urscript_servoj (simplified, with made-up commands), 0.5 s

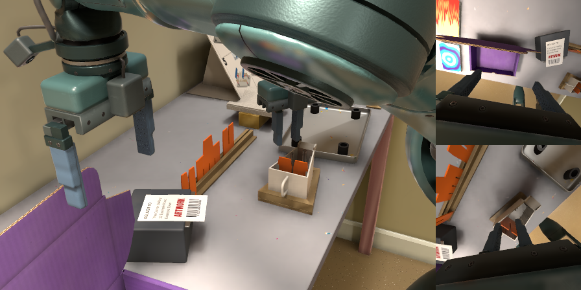R joints 100 35 -104 117 -87 80 -60, 381 -107 127, 0 -1 -100, -63 -77 1, 30. L joints -28 129 33 101 123 -83 29, 429 331 288, 0 0 -100, 0 -100 0, 110. Torso joints 373. Base. Camera 110 656 555, 43 -76 -48, -88 -47 -4
right: servoj([1.7485, 0.6168, -1.8147, 2.0427, -1.5098, 1.3903, -1.0508])
right: rq_move(186)
left: servoj([-0.4845, 2.2529, 0.5782, 1.7603, 2.1520, -1.4510, 0.5097])
left: rq_move(0)
set_torso([0.373])
set_base([0.000, 0.000, 0.0000])

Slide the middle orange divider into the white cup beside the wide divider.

right: servoj([1.7702, 0.6758, -1.8450, 1.9522, -1.4820, 1.3854, -0.8231])
left: servoj([-0.4835, 2.2533, 0.5786, 1.7591, 2.1530, -1.4527, 0.5090])
